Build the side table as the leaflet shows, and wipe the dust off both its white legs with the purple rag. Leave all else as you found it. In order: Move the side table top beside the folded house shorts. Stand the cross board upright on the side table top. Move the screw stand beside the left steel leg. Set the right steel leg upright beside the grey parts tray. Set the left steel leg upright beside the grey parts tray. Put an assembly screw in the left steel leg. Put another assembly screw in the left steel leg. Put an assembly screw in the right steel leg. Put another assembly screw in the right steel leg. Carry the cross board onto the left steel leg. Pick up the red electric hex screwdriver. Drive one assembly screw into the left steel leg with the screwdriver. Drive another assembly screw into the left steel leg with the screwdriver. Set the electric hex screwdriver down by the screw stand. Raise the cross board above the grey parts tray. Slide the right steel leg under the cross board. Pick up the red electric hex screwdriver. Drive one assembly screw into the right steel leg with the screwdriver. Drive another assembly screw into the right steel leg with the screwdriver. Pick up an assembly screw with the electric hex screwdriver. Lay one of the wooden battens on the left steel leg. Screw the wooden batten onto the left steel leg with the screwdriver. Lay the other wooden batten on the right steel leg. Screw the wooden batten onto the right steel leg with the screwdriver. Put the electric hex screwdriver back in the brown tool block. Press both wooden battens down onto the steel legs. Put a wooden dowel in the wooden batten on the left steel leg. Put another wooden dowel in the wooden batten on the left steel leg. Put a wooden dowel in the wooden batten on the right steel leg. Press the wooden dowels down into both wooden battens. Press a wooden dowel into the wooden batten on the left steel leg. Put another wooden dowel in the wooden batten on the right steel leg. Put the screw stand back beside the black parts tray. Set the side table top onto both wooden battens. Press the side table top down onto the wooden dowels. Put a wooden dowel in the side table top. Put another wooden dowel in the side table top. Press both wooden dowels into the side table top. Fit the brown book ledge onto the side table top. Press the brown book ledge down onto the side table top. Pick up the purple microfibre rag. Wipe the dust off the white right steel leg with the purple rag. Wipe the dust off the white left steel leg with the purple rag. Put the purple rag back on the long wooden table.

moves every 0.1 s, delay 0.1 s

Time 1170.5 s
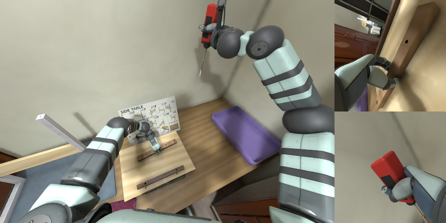C548 R535528386438510578578497563006t516528600i518550602m504543601r490550601e589557293 L485693333528595513458500591026t513479604i520440605m505441605r492465547e453594312 E506548

L500485498t499482494i499510497m500508497
L500472498t501478493i499512497m499511496
L501460498i499511497
L501464497t502477492i499512497m499512496
